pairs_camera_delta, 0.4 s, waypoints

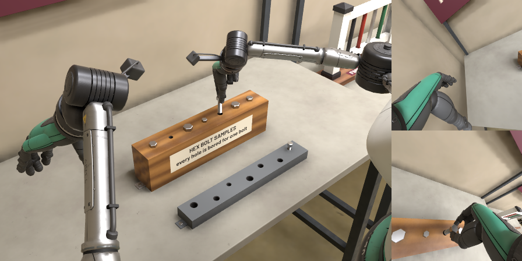R 70 -97 1241, 2 80 59, -15 -59 80, 5, tips 15 33 124, 16 62 125, 7 45 63, -10 43 56, -22 41 51. L -205 67 722, 2 80 60, 88 28 -39, 96, tips 15 12 123, 21 -106 124, 4 -106 125, -13 -107 122, -28 -104 102. Base. Camera 837, -1 -80 -60

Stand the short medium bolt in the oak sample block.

R: position x=+0 y=+7 z=+6 rotation rx=-0.1 ry=-0.1 rz=+0.1 grip=-5 thumb thumb_x=+1 thumb_y=+12 thumb_z=-4 index index_x=+2 index_y=-11 index_z=-4 middle middle_x=+0 middle_y=+0 middle_z=+0 ring ring_x=+0 ring_y=+0 ring_z=+0 little little_x=+1 little_y=-1 little_z=+1 | L: position x=+0 y=+0 z=+0 rotation rx=-0.1 ry=+0.0 rz=+0.0 | base forward=+0 left=-1 turn_left=+0.0
